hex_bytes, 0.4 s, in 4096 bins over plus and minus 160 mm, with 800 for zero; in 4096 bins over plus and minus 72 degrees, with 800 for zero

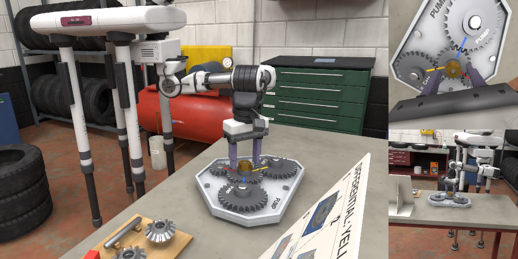R 121 355 701, -1 100 1, -92 0 -40, 60. Base. Camera 429, -1 34 94, 100 4 0

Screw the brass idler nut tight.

8027F451C8007FF80F737800800800
